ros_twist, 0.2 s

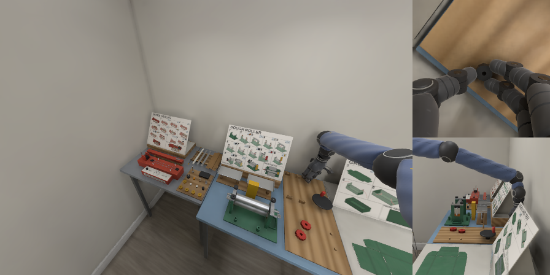R 1037 -365 31, 0 0 -100, -68 73 0, 14, tips 0 -18 176, 15 21 178, -15 15 177. Base. Camera 141 31 827, 75 35 -56, 42 -91 -1

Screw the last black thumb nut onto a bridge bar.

twist: {linear: {x: 0.000, y: 0.000, z: 0.000}, angular: {x: 0.00, y: 0.00, z: 0.00}}
gripper: {position: 0.000}
thumb: {thumb_x: 0.000, thumb_y: 0.005, thumb_z: 0.000}
index: {index_x: 0.000, index_y: 0.000, index_z: 0.000}
middle: {middle_x: 0.000, middle_y: 0.000, middle_z: 0.000}
cmd_vel: {linear: {x: 0.000, y: 0.000}, angular: {z: 0.00}}
